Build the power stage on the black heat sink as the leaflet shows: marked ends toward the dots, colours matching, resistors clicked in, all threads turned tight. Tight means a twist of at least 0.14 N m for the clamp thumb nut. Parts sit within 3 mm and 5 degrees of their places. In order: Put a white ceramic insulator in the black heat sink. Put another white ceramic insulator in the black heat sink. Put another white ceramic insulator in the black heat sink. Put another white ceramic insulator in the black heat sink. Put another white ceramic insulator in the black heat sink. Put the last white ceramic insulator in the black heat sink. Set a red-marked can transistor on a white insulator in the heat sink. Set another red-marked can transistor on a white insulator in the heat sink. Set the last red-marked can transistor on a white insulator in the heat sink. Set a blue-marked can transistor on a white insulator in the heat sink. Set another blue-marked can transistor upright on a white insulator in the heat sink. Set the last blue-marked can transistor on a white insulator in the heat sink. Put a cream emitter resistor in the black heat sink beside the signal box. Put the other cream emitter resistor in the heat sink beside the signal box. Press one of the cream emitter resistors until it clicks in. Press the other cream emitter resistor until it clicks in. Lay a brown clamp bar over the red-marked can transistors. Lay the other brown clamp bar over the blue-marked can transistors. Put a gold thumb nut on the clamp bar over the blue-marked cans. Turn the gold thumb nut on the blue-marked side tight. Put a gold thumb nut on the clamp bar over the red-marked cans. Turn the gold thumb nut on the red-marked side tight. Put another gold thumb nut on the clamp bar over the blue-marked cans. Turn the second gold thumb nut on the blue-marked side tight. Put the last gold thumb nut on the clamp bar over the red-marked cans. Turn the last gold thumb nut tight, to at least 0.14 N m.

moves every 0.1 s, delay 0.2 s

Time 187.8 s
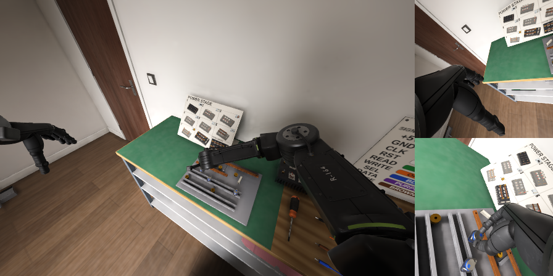C541 R496640361500600501482499598007t513525604i513551605m506538553r492534548l482534543e564559316 L406563311500600500513500401081t513510603i518411604m503410605r489410602l476412586e371543226

R566492504
R568498504r500501499
R568499504
R568500504499501500500
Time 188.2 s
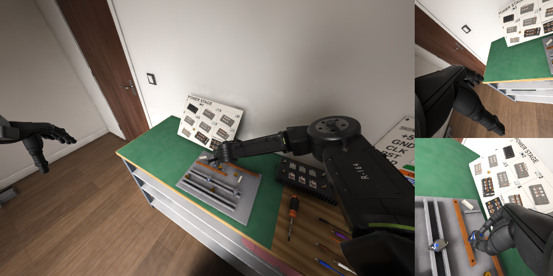C541 R517635362500600501483499599007t513525604i513551605m506538553r491535547l482535543e581553311 L406563311500600500513500401081t513510603i518411604m503410605r489410602l476412586e371543227

R568500504
R568500504
R568500504
R568499504500501499500e536505469 Le500498501
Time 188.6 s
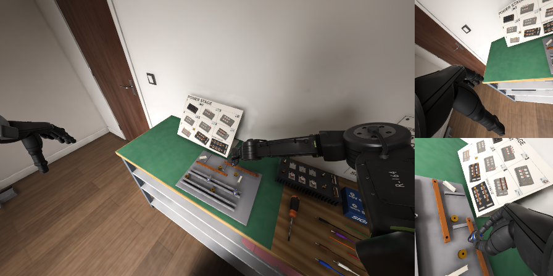C541 R540635364500600500484500599007t513525604i513551605m506538553r491536547l482535543e597553302 L406563311500600500513500401081t513510603i518411604m503410605r489410602l476412586e371543227

R567499504
R567499504
R568500504501501500500e523505474
R568500504
